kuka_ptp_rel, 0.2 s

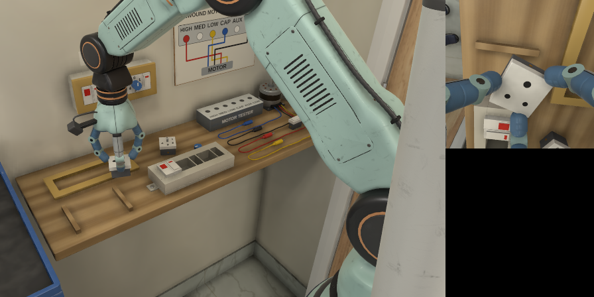R joints -2 33 87 0 52 38, 545 16 952, 0 0 -100, 80 -60 0, 46, tips 0 -27 145, 30 16 146, -27 15 146. Torso joints 278. Base. Camera -56 456 1470, 49 -67 -56, -79 -61 5

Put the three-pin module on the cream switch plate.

PTP_REL {A1 1.79, A2 -1.22, A3 2.28, A4 -0.22, A5 -1.38, A6 6.76}
GRIP(30.7)
